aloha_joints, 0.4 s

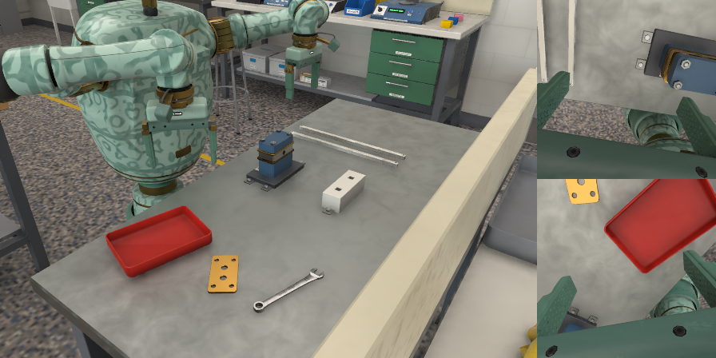R joints 125 52 -103 111 -109 111 -117, 454 -240 214, 1 0 -100, -67 -75 0, 110. L joints 113 58 -85 122 149 -125 109, 405 249 218, 0 0 -100, 0 -100 0, 110. Torso joints 291. Base. Camera 1075 -732 629, -54 67 -51, 78 63 0
[1.966, 1.017, -1.476, 2.121, 2.604, -2.184, 1.901, 1.00, 2.177, 0.902, -1.796, 1.937, -1.910, 1.941, -2.036, 1.00, 0.291, 0.000, 0.000, 0.000]

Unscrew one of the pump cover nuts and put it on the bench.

[2.133, 0.867, -1.633, 2.086, 2.608, -2.038, 1.909, 1.00, 2.183, 0.901, -1.797, 1.937, -1.907, 1.943, -2.036, 1.00, 0.290, 0.000, 0.000, 0.000]
